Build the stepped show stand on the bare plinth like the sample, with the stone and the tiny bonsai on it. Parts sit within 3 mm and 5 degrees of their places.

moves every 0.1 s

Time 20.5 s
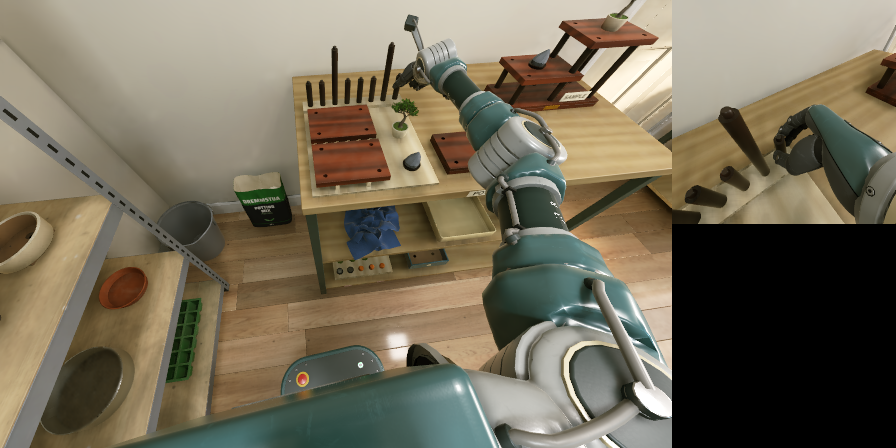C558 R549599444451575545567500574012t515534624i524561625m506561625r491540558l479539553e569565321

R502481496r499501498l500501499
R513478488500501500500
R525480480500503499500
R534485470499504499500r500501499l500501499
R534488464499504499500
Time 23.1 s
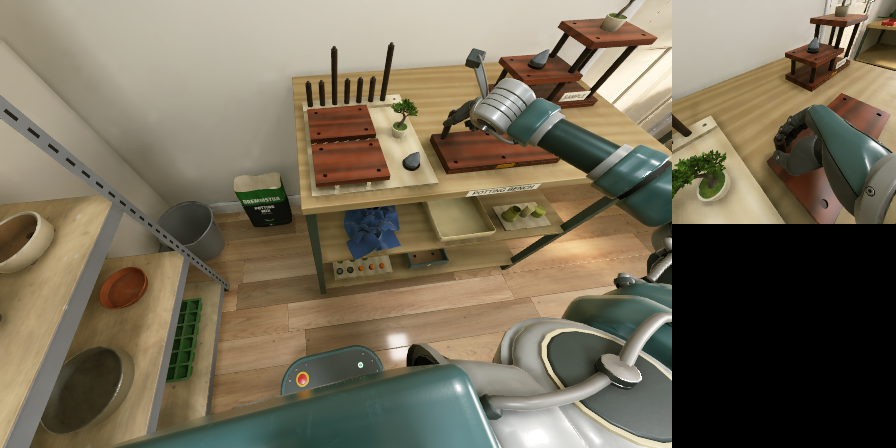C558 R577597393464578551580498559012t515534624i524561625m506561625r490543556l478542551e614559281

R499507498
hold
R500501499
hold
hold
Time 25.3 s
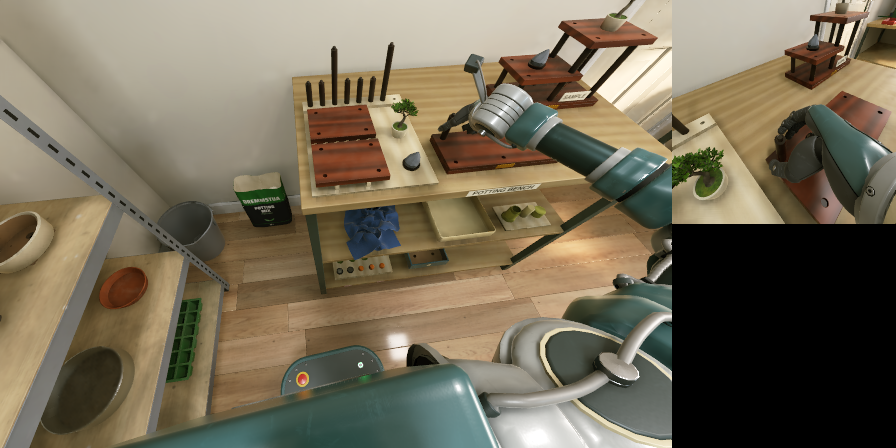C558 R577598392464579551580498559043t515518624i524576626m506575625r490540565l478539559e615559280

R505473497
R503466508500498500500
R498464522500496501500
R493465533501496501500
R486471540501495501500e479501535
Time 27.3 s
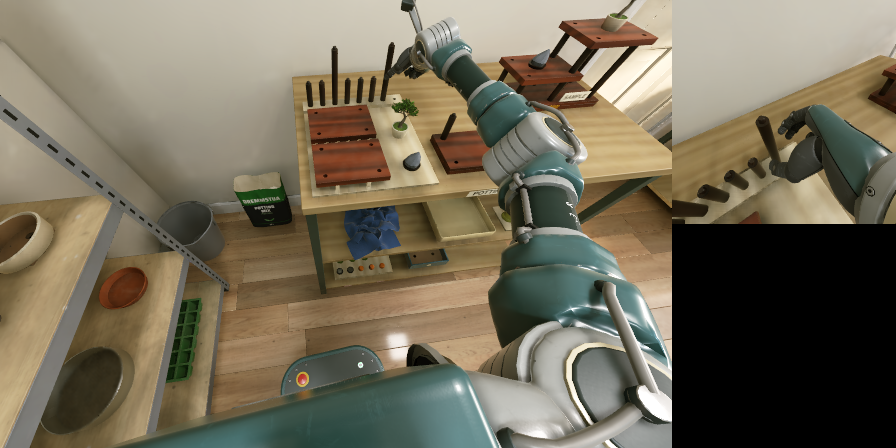C558 R543589440448574542564501577043t515518624i524576626m506575625r490540566l479539559e573562319

R498500499t500503500i500496500m500498500
R495504501t500508500i500491500m500492500
R492508503t500512500i500487500m500488500
R491510504t500511500i500487500m500488500
R492509503t500510500i500493500m500493500
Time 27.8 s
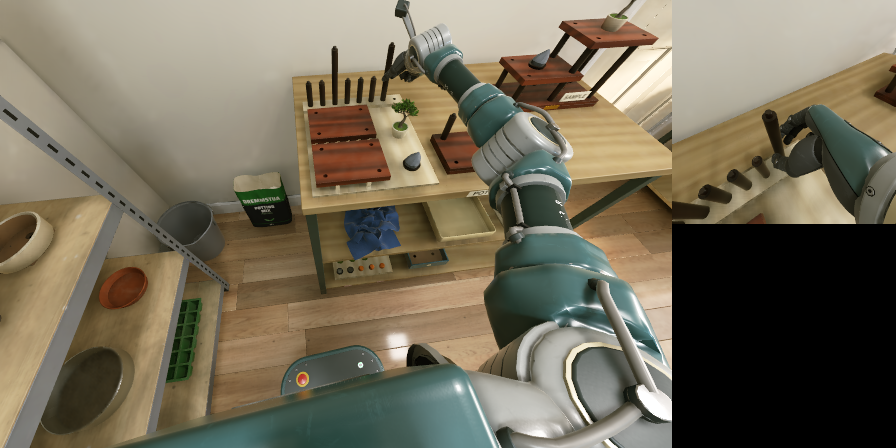C558 R540593442448574542564501577018t515529624i524562626m506563625r490540566l479539559e570563321

R495505501t500503500i500495500m500495500
Rt500503500
Rt500501499i499497499m500499499
Rt500507498i499496499m500498499r500500498l500500498
Rt500508497i499496498m500497498r500500497l501500497
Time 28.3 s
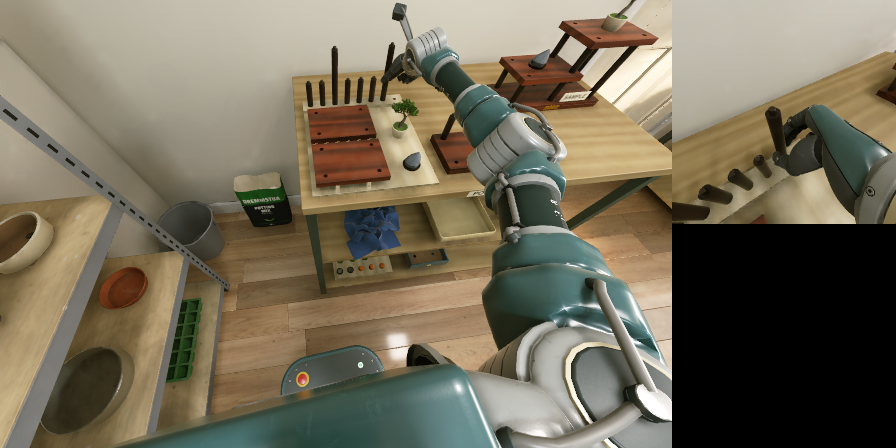C558 R540594442448574542564501577013t515532624i524559626m506561625r490540565l478539559e568564321

Rt500509498i499496499m500496499
Rt501508498i499495499r500500497l501501497
Rr500500497
Rl500500498
Rr500500497l500500498
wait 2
Rr499501498l500501498
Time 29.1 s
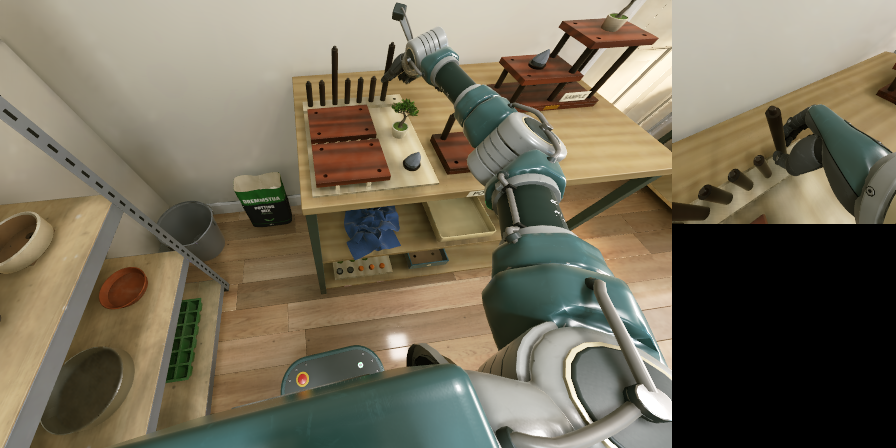C558 R539594442448574542564501577012t515533624i524559626m506561625r491540559l479540553e568564321

R499497498
R500489498
R504481497r500501499l500501499
R518481491500502500500
R533487484500505500500
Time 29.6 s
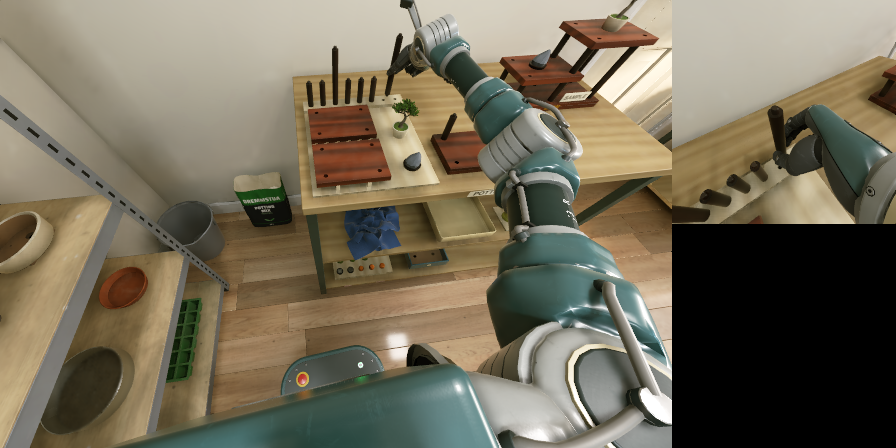C558 R545588440449574543565501576012t515533624i524559626m506561625r490541557l478542551e572562320

R544492480500506499500r500501499
R548495479499506499500
R549496478499506499500
R549495478499506499500
R550495479499506499500
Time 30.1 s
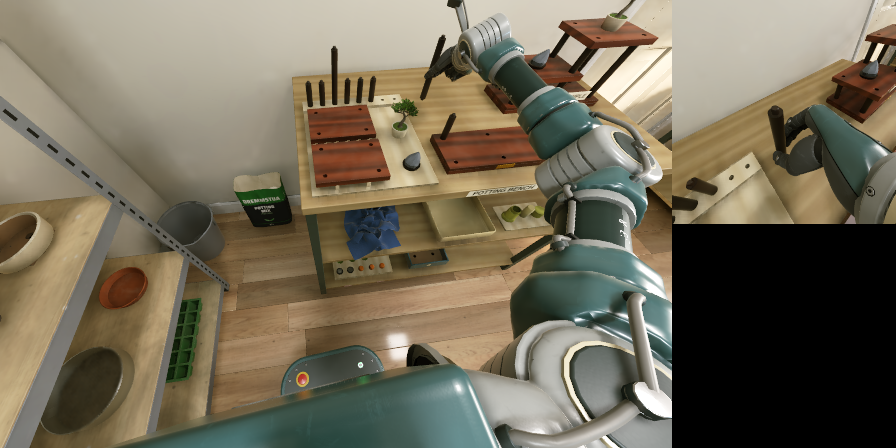C558 R571585430456576548574500568012t515533624i524559626m506561625r490542556l478542551e590561310

R550495479500507499500
R550495479500507499500
R549495478499506500500
R549495478499506500500
R549495478499506499500
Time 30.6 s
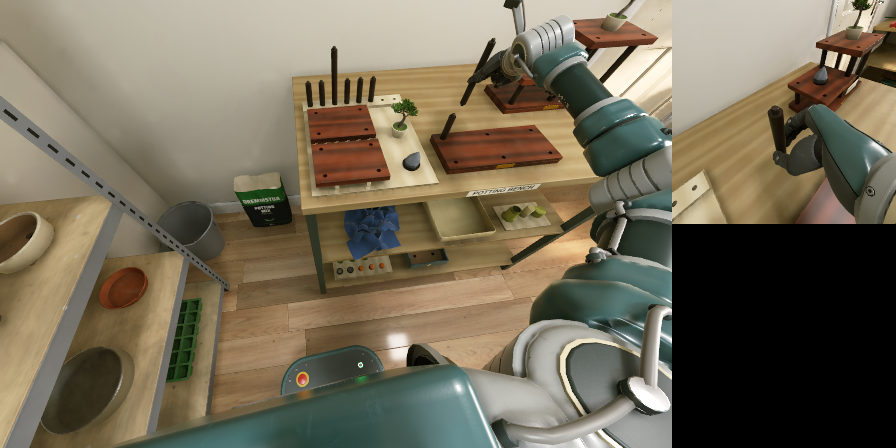C558 R598583419462577552581500558012t515533624i524559626m506560625r490542556l478542551e603559298

R549495479499506499500
R549495479499507499500
R550494479500507499500
R550494478500507499500
R549494478500507499500
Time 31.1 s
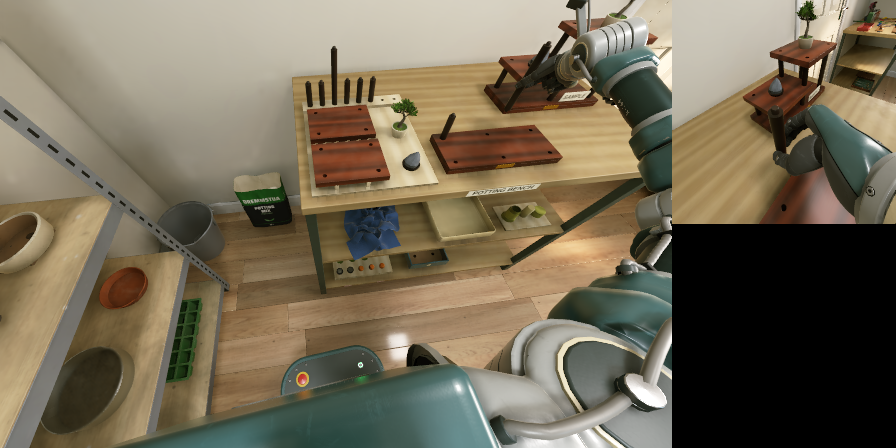C558 R625581409470578555588499548012t515533624i524559626m506560625r490542556l478542551e611556288

R548496479499506499500
R543502482499505499500
R535508485500505499500
R521514490
R508516494
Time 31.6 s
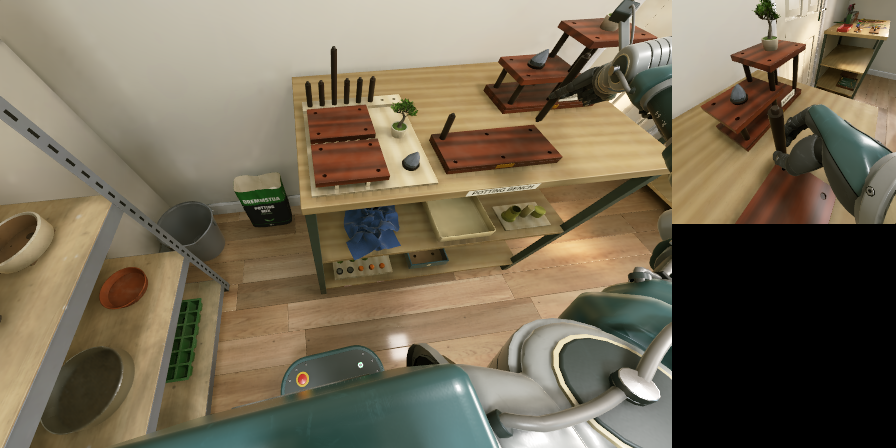C558 R643585402475578557591499541012t515533624i524559626m506560625r490542556l478542551e614556283

R500511497
hold
hold
hold
R499502500
R498506501
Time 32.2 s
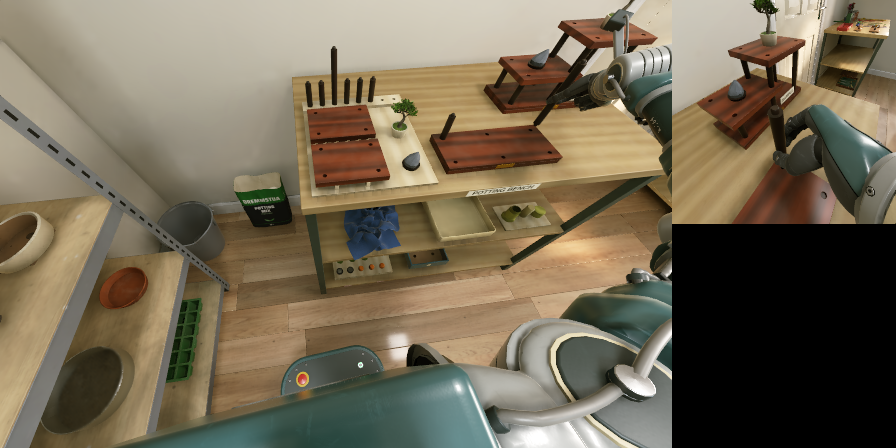C558 R644587402476578557591499541012t515533624i524559626m506560625r490542556l478542551e614556283

R498509500
R498509499
R499508499
R499507499
R499505498
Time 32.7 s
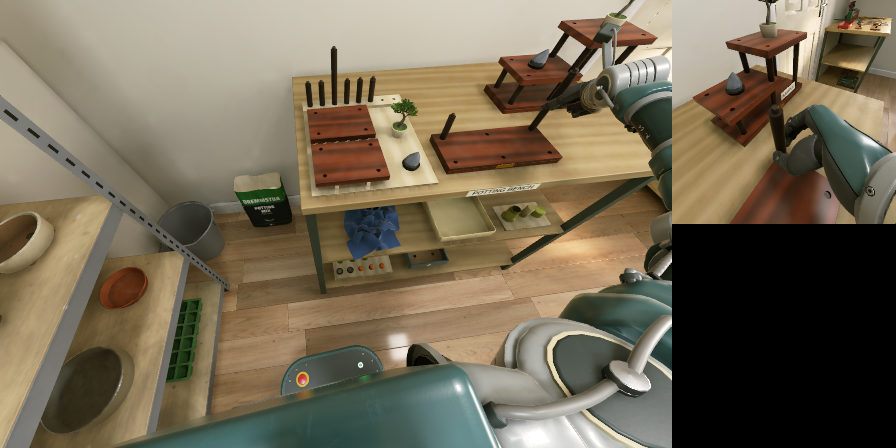C558 R644593403476578557591499541012t515533624i524559626m506560625r490542556l478542551e613558283

hold
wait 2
Rt500505499i500497499r500501500
Rt500502500i500499500m500499500
Rt500499500i500501500m500501500r500499500
Rt500499500i500502500m500502500r500499500
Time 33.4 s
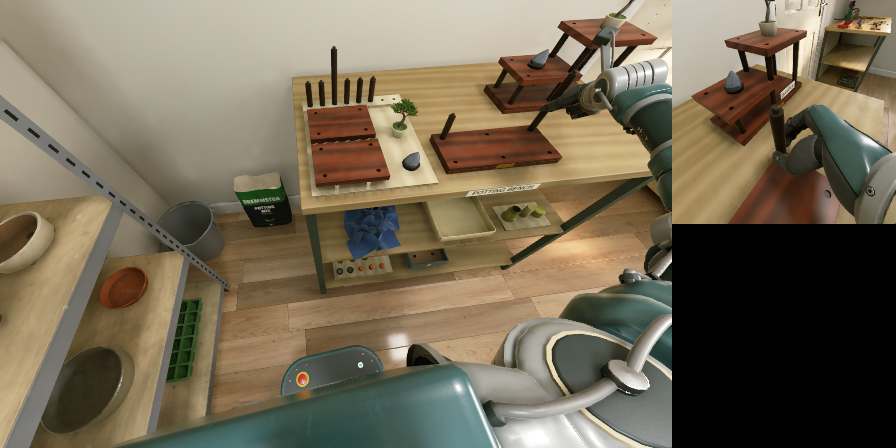C558 R644593403476578557591499541013t516532624i524559626m506561625r490543556l478542551e614558283

Rt500498500i500502500m500502500
Rt500498500i500503500m500503500
Rt500494500i499507500m500506500r500500501l500499501
Rt500489500i499513499m500511500r500498503l500500503
Rt500488500i500513499m500511500r500499506l500499504
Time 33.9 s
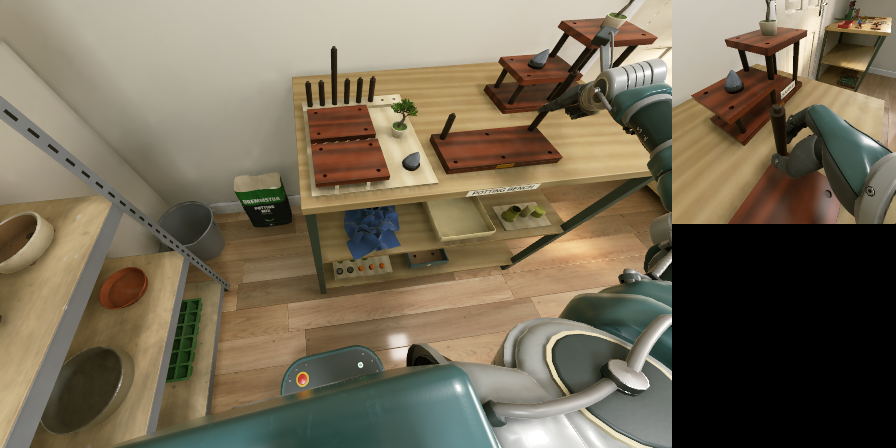C558 R643593403476578557591499541027t516526624i523567626m507568625r490541557l478541552e613558283

Rt500492500m500508500l501497504
Rr500500503l501498504
Rr500500502
R499497498r500500502l500500503
R501490493
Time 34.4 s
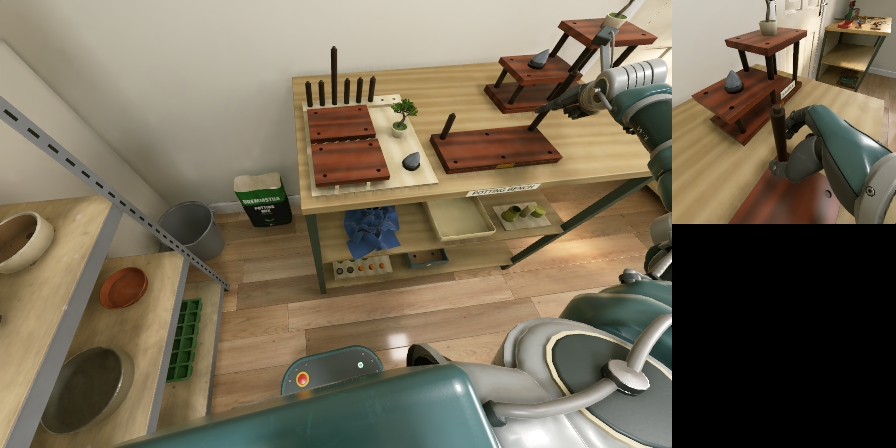C558 R644593402476578557591499541043t515518624i524576625m507576625r490540563l479539558e614558283

R503481486r500500502
R505472478r500500502
R501470474
R484477473500498500500
R464486478500496501500
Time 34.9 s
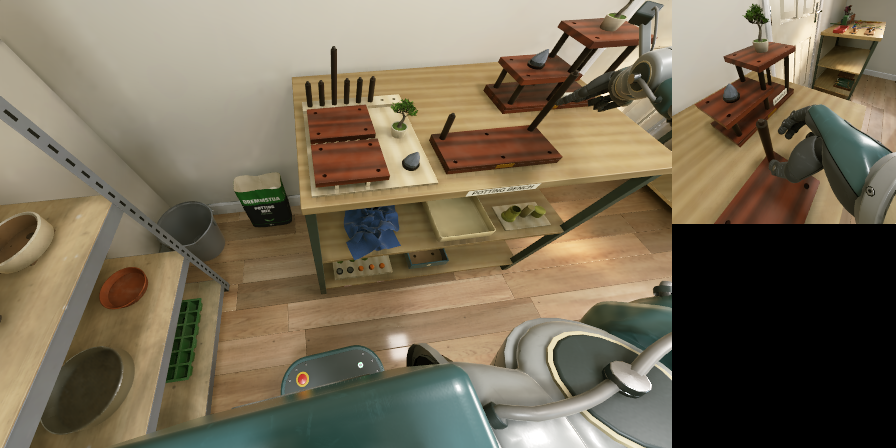C558 R643581392475578557591498542043t515518624i524576625m507576625r490540566l478539559e619552272

R452494493500494501500
R447498508500493501500
R444500518500492501500
R445500520501493501500
R446499520501493501500
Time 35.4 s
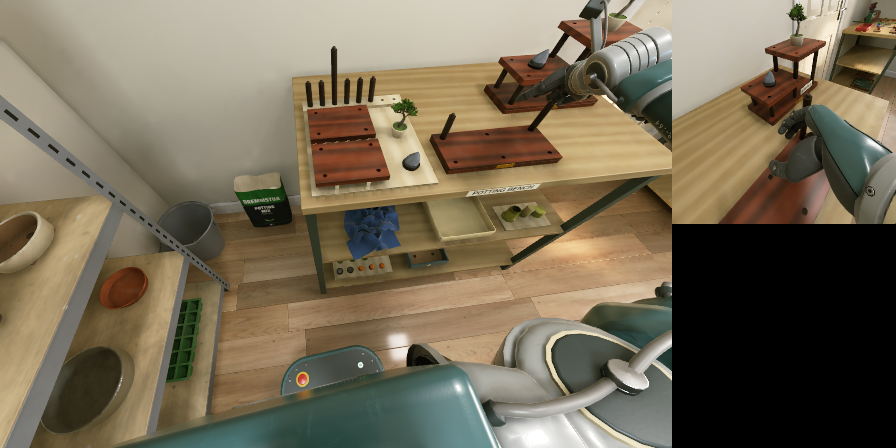C558 R616580396468578554585499552043t515518624i524576625m507576625r490540566l479539559e618553274

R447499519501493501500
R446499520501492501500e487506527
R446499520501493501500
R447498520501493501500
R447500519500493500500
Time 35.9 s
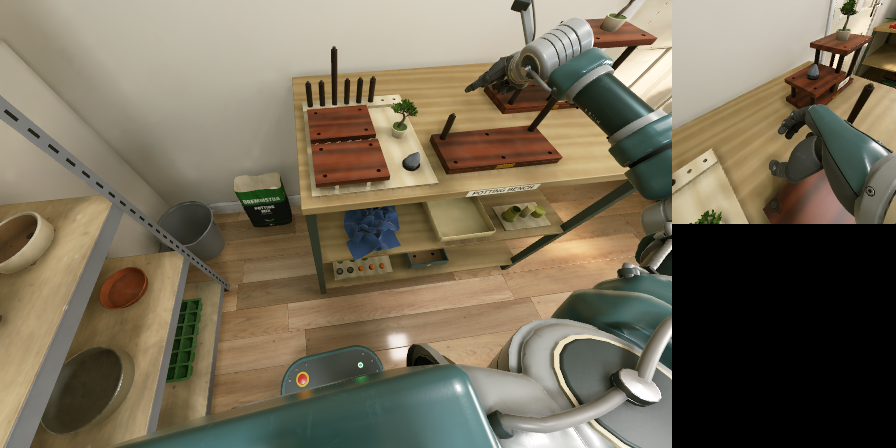C558 R587580407459576550578500563043t515518624i524576625m507576625r490540566l479539559e611557288

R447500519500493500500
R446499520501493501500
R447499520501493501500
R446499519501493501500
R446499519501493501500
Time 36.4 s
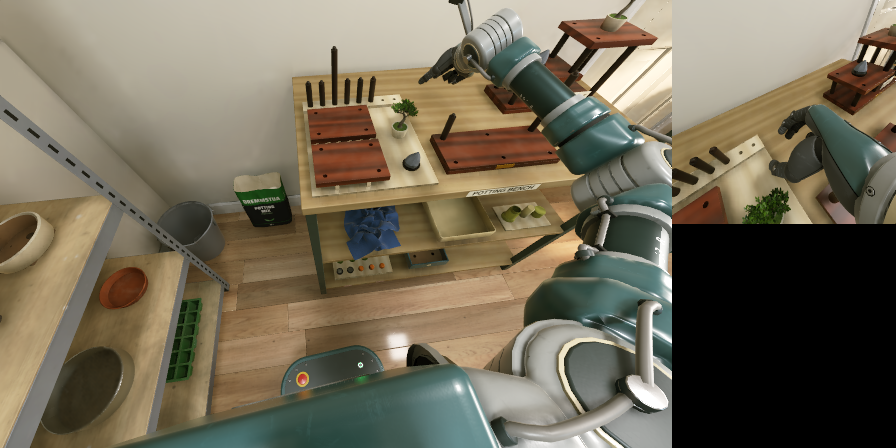C558 R559580418452576545569501572043t515518624i524576625m507576625r490540566l479539559e598561303

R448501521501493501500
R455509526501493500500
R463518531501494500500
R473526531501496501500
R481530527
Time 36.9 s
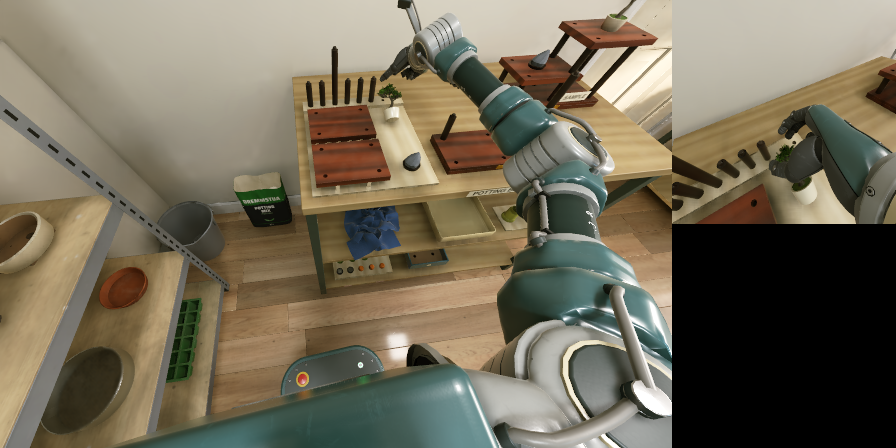C558 R537587432446574540560501580043t515518624i524576625m507576625r490540566l479539559e579564316

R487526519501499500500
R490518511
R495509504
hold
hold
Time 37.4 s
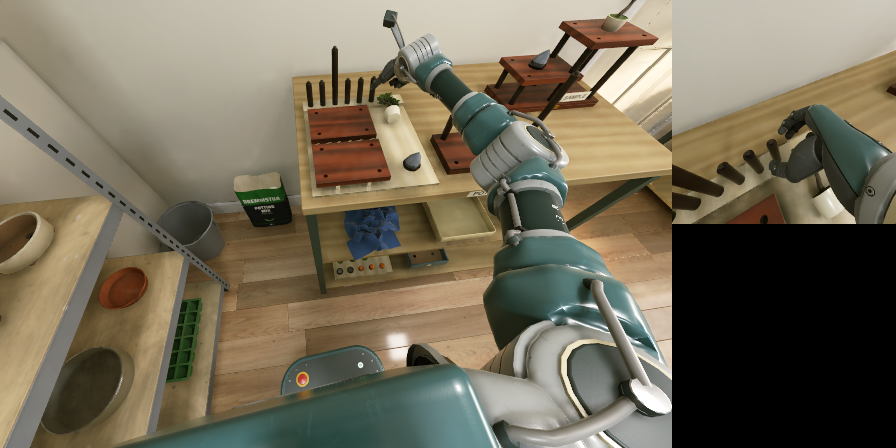C558 R533596439446574540559501580043t515518624i524576625m507576625r490540566l479539559e571566320

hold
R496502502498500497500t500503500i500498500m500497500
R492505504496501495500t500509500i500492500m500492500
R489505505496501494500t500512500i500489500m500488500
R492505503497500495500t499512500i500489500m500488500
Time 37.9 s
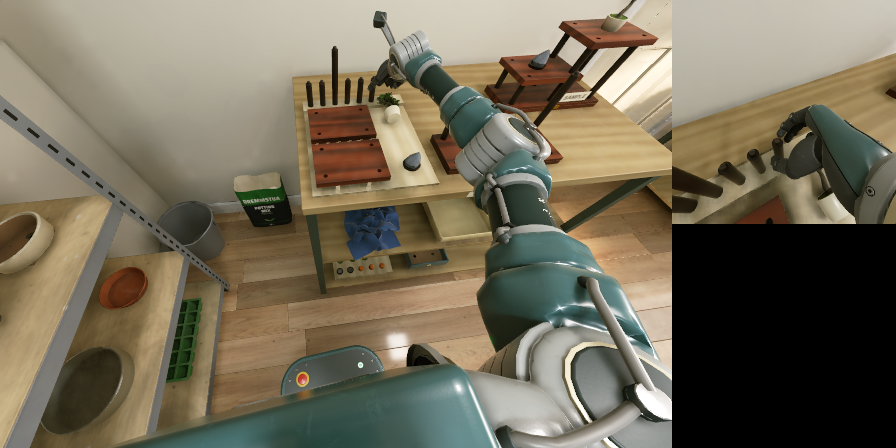C558 R530598441451579536560501580025t515527625i524567625m507567625r490540566l479539559e564565322

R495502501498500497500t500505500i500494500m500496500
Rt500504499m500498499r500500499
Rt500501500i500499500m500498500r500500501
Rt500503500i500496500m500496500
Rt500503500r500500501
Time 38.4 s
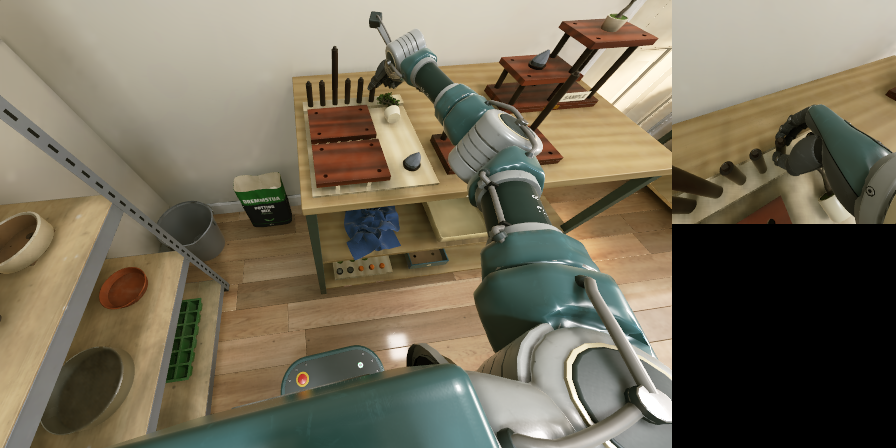C558 R530599441452581535560501580015t515531624i524562625m507561625r490540566l479539559e561564324

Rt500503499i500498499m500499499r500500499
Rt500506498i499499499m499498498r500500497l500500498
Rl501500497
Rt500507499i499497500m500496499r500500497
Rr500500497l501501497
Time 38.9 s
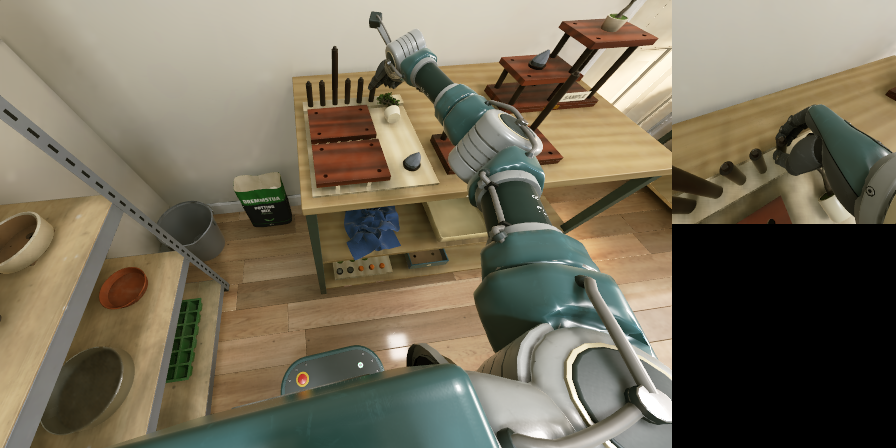C558 R530599441452581535560501580012t515534624i523561625m506561625r490540563l479539557e561564324

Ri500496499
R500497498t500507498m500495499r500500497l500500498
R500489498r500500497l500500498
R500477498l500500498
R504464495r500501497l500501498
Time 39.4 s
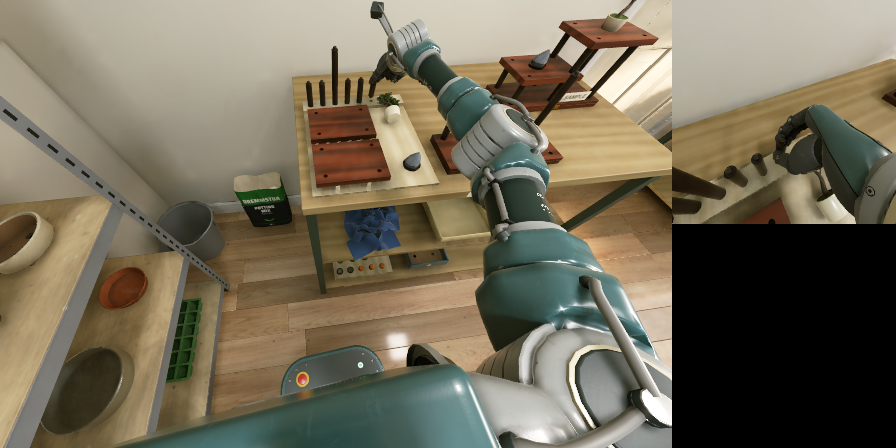C558 R530593441452581535560501580012t515533624i524560625m507561626r491540559l479540553e562562324

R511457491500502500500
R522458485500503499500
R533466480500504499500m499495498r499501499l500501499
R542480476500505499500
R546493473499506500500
